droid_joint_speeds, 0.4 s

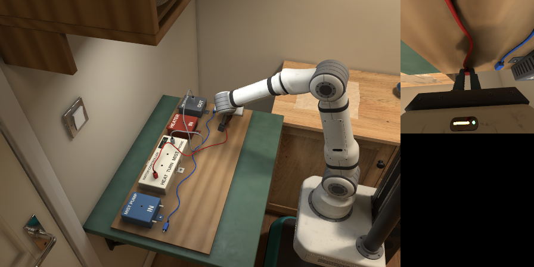R joints 9 13 113 -51 58 -69, 506 -217 36, 1 -67 -74, 100 1 0, 12. Torso joints 279. Camera 285 866 990, 23 -68 -70, -96 -29 -3

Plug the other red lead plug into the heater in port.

[0.07, -0.26, 0.02, 0.14, -0.26, 0.10, 1.00, 0.000]
